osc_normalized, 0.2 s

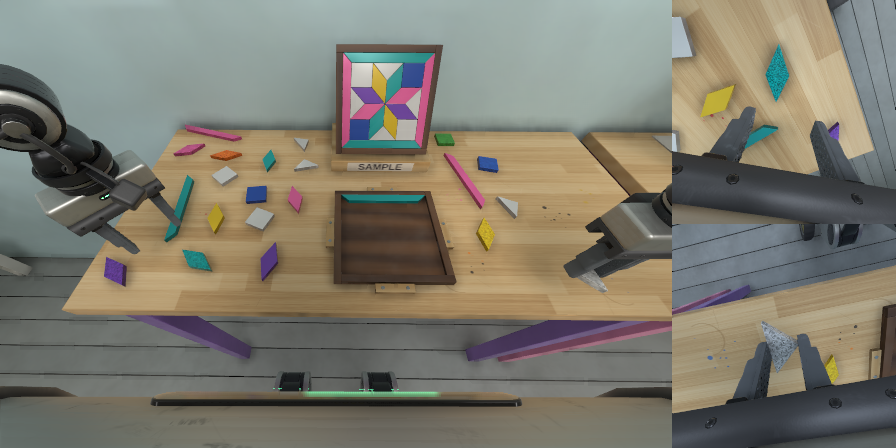R 261 -366 960, 0 0 -100, -1 100 0, 29. L 329 300 952, 0 0 -100, -75 66 0, 60. Base. Head 0 55. Camera 111 0 1285, 58 0 -82, 0 -100 0

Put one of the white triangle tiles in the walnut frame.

[0.084, 0.112, -0.026, 0.002, -0.004, 0.237, 0.67, 0.000, 0.000, 0.000, 0.000, 0.000, 0.000, -0.10, 0.000, 0.000, 0.000, 0.000, 0.000]
